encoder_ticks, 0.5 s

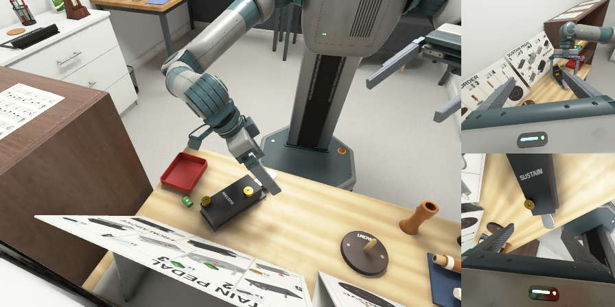R joints 58 38 -47 92 -89 94 108, 626 -173 92, -9 50 -86, -90 -42 -15, 128. L joints 52 31 -27 136 -124 81 18, 587 56 324, 61 -69 -39, -77 -63 -11, 128. Torso joints 601. Base. Camera 1035 -145 590, -65 -19 -73, -25 97 -3
2711,2479,1514,3094,1034,3119,3282,128,2639,2398,1741,3594,641,2970,2248,128,601,0,0,2048

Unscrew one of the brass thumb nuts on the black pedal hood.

2849,2440,1367,3052,961,3182,3500,128,2639,2399,1741,3594,642,2969,2248,128,600,0,0,2048
